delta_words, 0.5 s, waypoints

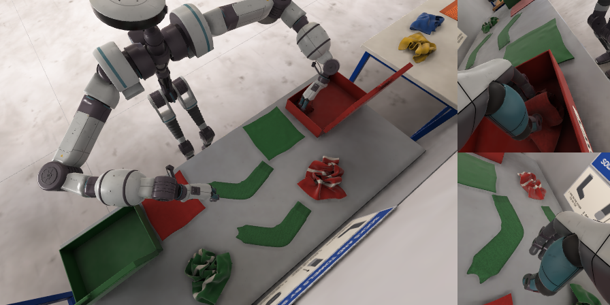R -183 999 248, 0 100 0, 100 0 1, 40, tips 21 28 153, 30 88 154, 6 88 154. L 398 1125 844, 0 100 0, 67 0 74, 26, tips 23 -42 150, 30 -86 153, 6 -90 153. Base. Camera 1988, -6 90 42, 100 7 0

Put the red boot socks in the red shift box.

R right 1 down 1 ccw 1 close 1t500500500i500500500m500500500 L up 4 tipaway 0 close 1t499501502i500502501m500504501 B500500500
